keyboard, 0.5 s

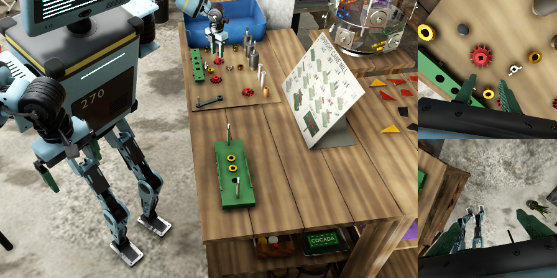R -334 621 528, 0 100 0, -63 0 -78, 110. L 5 926 1518, 0 100 0, 68 -1 -74, 44. Base. Camera 1012, -3 71 71, 100 4 0

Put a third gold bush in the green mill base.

L> a32 f16 w82 q21
